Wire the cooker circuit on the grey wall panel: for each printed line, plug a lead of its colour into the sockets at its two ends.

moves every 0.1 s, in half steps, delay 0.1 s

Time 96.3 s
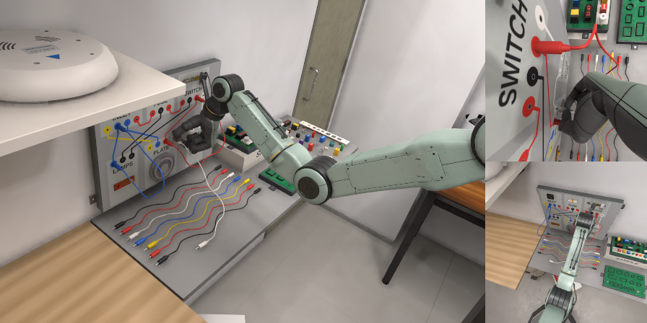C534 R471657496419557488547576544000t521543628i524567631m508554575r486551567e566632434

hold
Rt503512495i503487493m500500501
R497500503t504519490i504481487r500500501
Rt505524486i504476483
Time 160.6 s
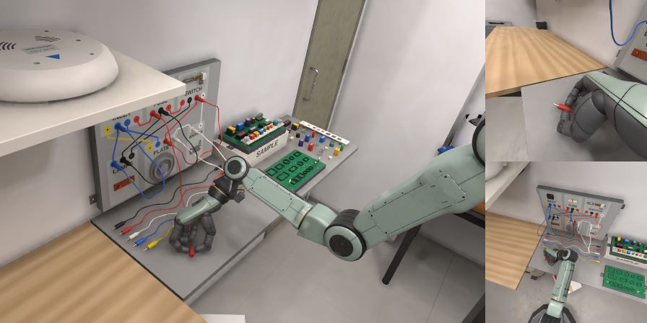C534 R493701427508588452401500484003t523540628i524571631m508552589r487548580e587655412

Rt499502501i500495500
Rt499500500i500499499
Rt500503499i501496498m500500499r500500499
R500496500t500506497i501493496m500500496r500500496
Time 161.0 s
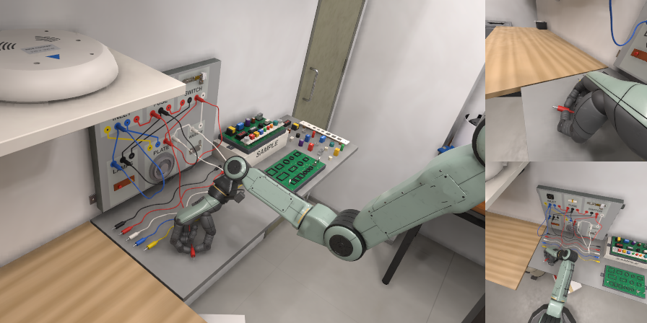C534 R493701427507588452401500484000t523541629i524568631m508552589r487548580e587655412

R499470502497506497500t500507498
R498442506493514496500t500504498i501496498m500500496r500500496
R498428512482530490500t500503499i500497499m500500496r500500497
R497426516472546483500m500500496r500500497
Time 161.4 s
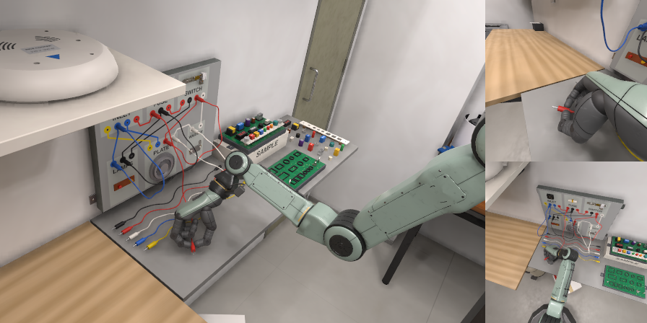C534 R492694428507586450401501490000t522542628i525566630m508553585r487548575e587655412

R497426518467552479500t501504498i501496498m500500496r500501497
R497426518464554480500t501505498i501495498m500500496r500501497
R497426518464554482500t501506498m500500496r500501497
R497428516463552484500t501507498i501494497m500501497r500501497
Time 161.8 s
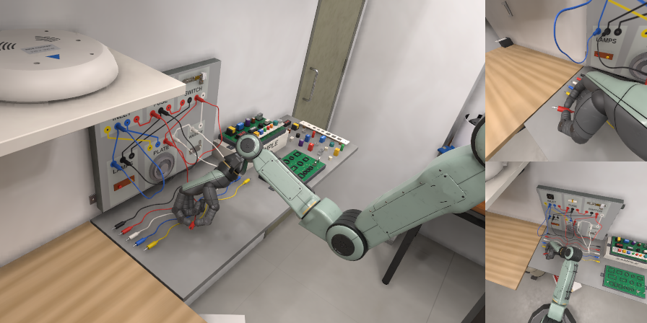C534 R491677431495572431405518526000t522542628i525566631m508553580r487549571e589655413

R500430515462552486500m500501498
R500430515462552488500m500501498r500501498
R498430514459550489500i501493497r500502499
R498432512459548489500
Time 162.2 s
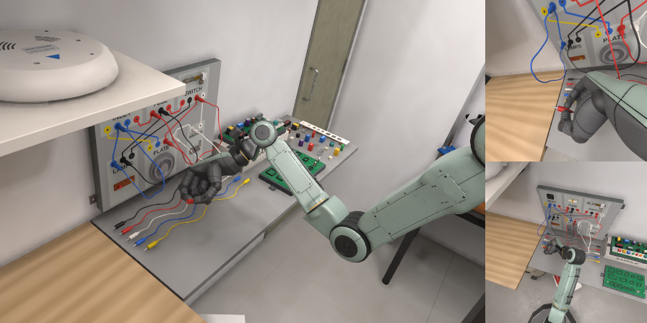C534 R490660434471553420425539553000t522542629i525566631m508554576r487551568e591656413

R498434512457548491500
R496436513456548493500
R488442517455546490500
R480450523451544489500t501507497
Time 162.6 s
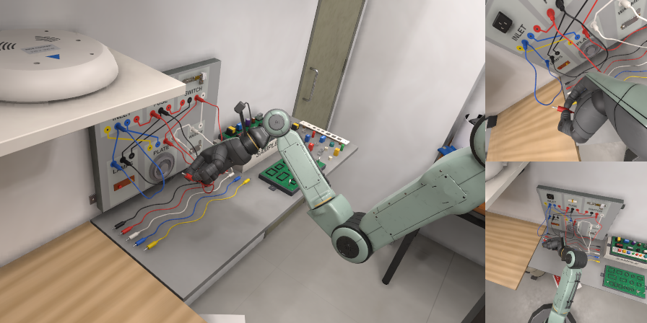C534 R488644437444530423451563560000t522542629i525566631m508554576r487552568e592656413

R470462528448542486500
R460474534447540483500
R454478538447540481500
R454480538448538479500
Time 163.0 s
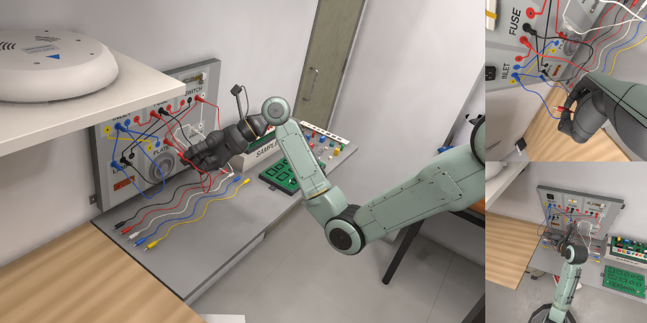C534 R481634443423511438478588542000t522542629i525566631m508554576r487552568e587653417

R454482538448538479500
R454482538448540477500
R449484543460534481500
R439488548474522488500
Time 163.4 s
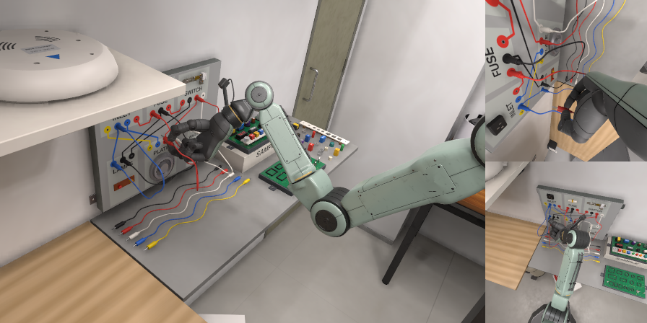C534 R469630453408505460502600507000t522542629i525566631m508554576r487552568e577645424

R438494550487512494500
R446498546
R462500534500502500500
R479500521
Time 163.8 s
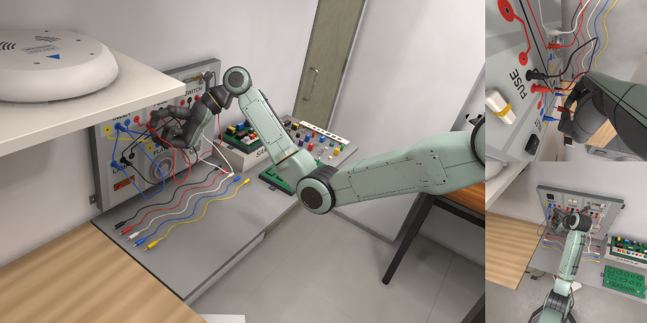C534 R455628463405506470509599493000t522542629i525566631m508554576r487552568e567635431

R493500508
R499498502i501494497
Rt500504498i501496498m500500501r500499500
Rm500500503r500499502
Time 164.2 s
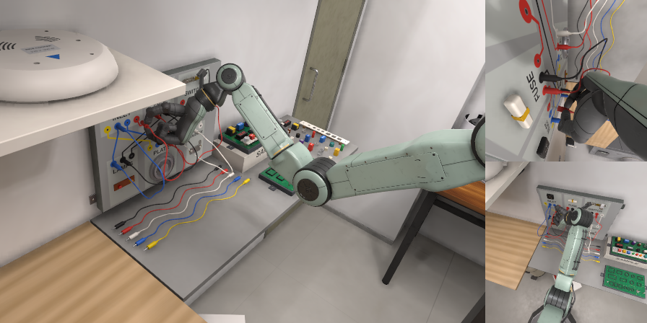C534 R453628466405506470508599493000t522542629i525566631m508554576r487552568e565632432

Rm500499503r500499503
Rm500499503r500499503
hold
hold
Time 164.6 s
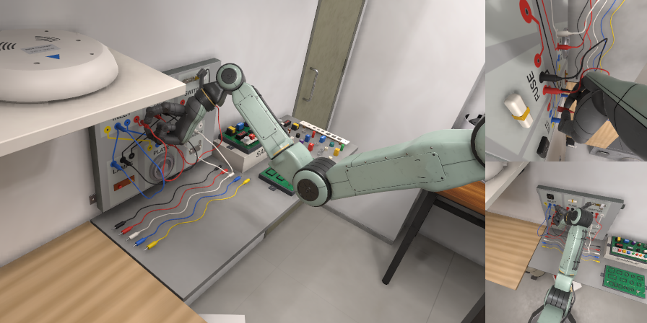C534 R452628466405506470508599494000t522542629i525566631m508553579r487551571e565632432

hold
R494502500
R489502501
R489502503
R492502506
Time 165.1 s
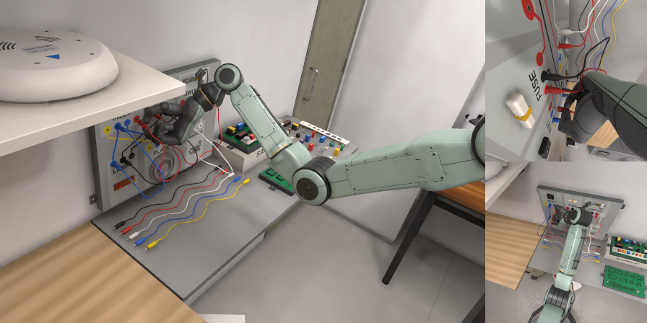C534 R451629466405506470508599494000t522542629i525566631m508553580r487550571e565632432

R499500510
R505498512
R505498510
hold
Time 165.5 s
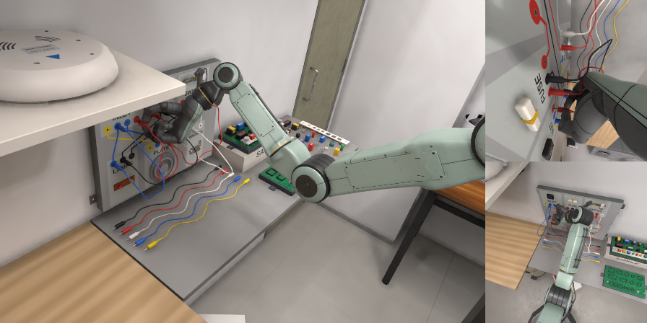C534 R451629468405506470508599494000t522542629i525566631m508553580r487550571e564631433

hold
hold
Rm500500501
R497500501t501506498i501494497
R497500503m500501498r500500498
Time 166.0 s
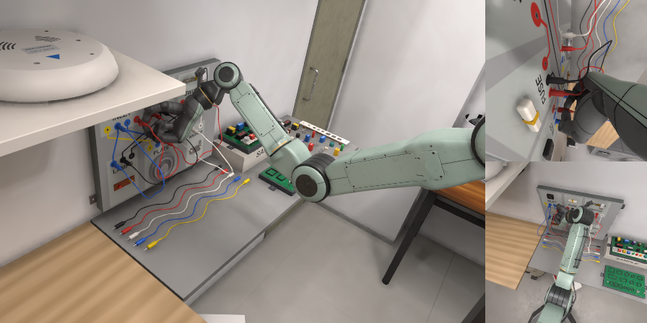C534 R451629468405506470508599494000t522542629i525566631m508553580r487550571e564630434

Rt501507497r500501498
R497500503i501492496m500501497r500501498
Rt502509496m500500498r500501498
R497500503i502491495
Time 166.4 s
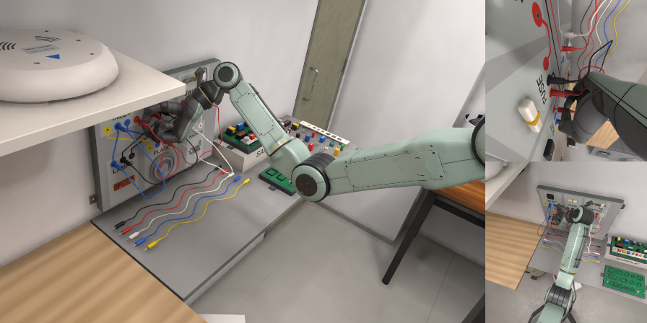C534 R450629469405506470508599494000t521542629i525566632m508554578r487551569e564630434

R494500505t502511495i502490494m500500499
R494500506i502489494
R494500506
R494500505
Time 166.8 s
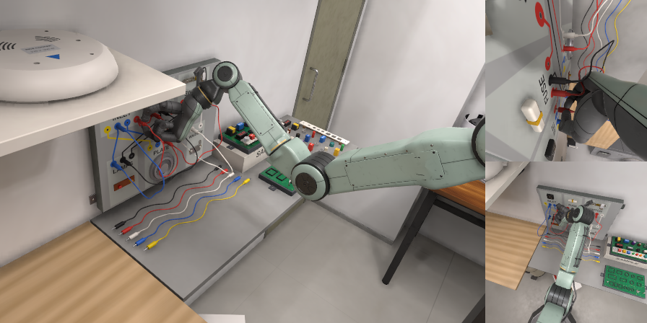C534 R450629469405506470508599494000t521542629i525566632m508554576r487552568e563629434

hold
hold
hold
Rt504517491i504483489m500500501r500500501
Rt505525485i506477483
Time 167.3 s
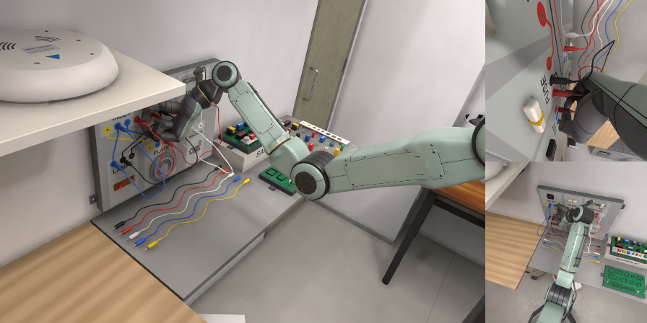C534 R450629469405506470508599494000t521542629i524566632m508554576r487552568e563629434

R494500505i506476482
R494500506t505526485m500500499r500500499
R491502508
R491502510i506475482
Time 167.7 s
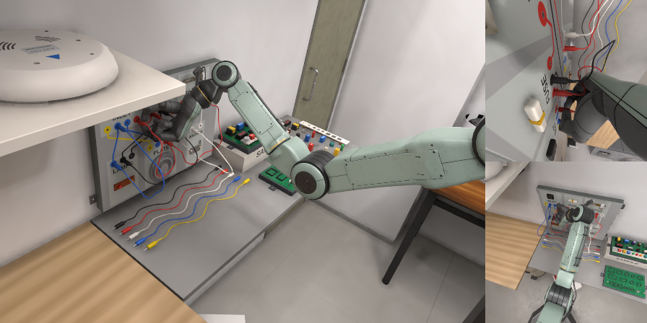C534 R449628469405506470508599494000t521543629i524566632m508554577r487552568e563629434

R491502510
R488502511
R486502512
R488502511
